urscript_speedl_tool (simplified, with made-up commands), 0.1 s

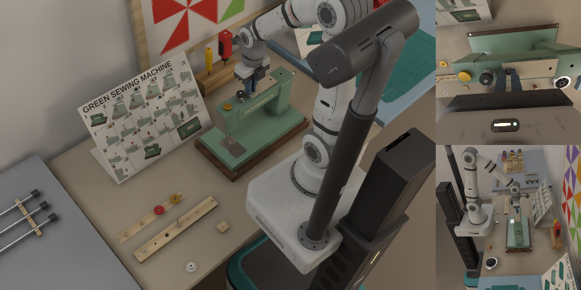R 110 1044 1030, 1 100 -1, 76 0 65, 10. Base. Camera 2079, 0 79 61, 100 0 0

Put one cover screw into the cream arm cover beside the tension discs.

speedl(in_tool([0.000, 0.000, 0.000, 0.00, 0.00, 0.00]), a=5)
rq_move(206)
set_base([0.000, 0.000, 0.00])
